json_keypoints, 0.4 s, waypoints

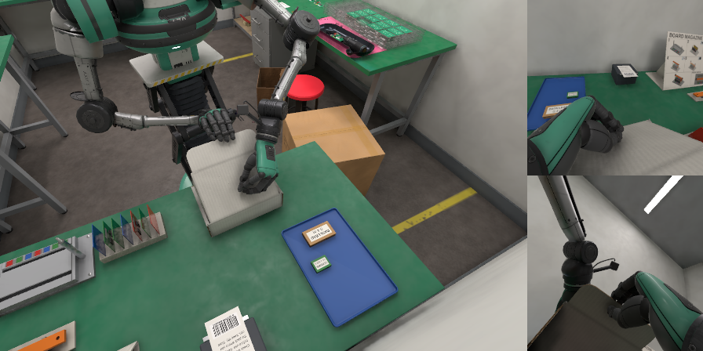R 409 -44 205, 98 -17 -14, 14 0 99, 0, tips 15 41 123, 21 56 125, 4 56 125, -13 60 121, -28 56 110. L 518 -80 129, -15 -65 -74, -99 16 6, 0, tips 14 -40 124, 22 -49 125, 4 -51 125, -13 -53 122, -28 -53 110. Base. Camera 903 -268 692, -53 35 -77, 58 81 -3
{"right": {"points": [292.1, -23.4, 222.1, 407.6, -43.8, 195.1, 410.5, -43.9, 214.9], "thumb": [15.4, 40.7, 123.5], "index": [21.1, 55.5, 124.9], "middle": [3.7, 55.8, 125.0], "ring": [-12.5, 60.4, 121.1], "little": [-28.0, 55.5, 109.7]}, "left": {"points": [536.1, -1.8, 218.3, 508.5, -78.6, 129.8, 528.2, -81.8, 128.7], "thumb": [13.7, -40.2, 123.6], "index": [21.8, -48.8, 125.1], "middle": [4.2, -51.1, 125.2], "ring": [-12.7, -52.7, 122.0], "little": [-27.8, -53.2, 109.5]}, "base": [0.0, 0.0, 0.000]}

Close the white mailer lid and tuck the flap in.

{"right": {"points": [294.0, -23.7, 180.0, 412.5, -44.0, 187.4, 409.7, -43.1, 207.4], "thumb": [18.3, 65.9, 112.4], "index": [20.1, 41.3, 119.3], "middle": [4.8, 48.5, 122.3], "ring": [-12.6, 57.6, 119.9], "little": [-27.2, 52.3, 108.7]}, "left": {"points": [536.3, -2.1, 216.4, 508.4, -78.9, 127.9, 528.1, -82.1, 126.8], "thumb": [14.0, -44.2, 122.1], "index": [22.1, -50.1, 125.1], "middle": [4.2, -51.0, 125.2], "ring": [-12.6, -51.6, 121.6], "little": [-27.7, -53.2, 109.5]}, "base": [-0.1, 0.0, 0.000]}
